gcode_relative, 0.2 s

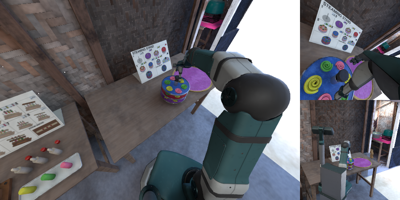R 629 255 240, 0 0 -100, 92 39 0, 96, tips 15 -12 123, 21 103 125, 4 106 126. Base. Head 24 53. Camera 8 204 709, 55 25 -80, 41 -91 0

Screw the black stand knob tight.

G91 G1 X0.0 Y0.2 Z-9.1 A0.0 B0.0 C0.0 S76.6
M100 (thumb) 0.0 16.7 0.8
M100 (index) -0.2 -12.7 1.4
M100 (middle) -0.1 -11.7 -1.0
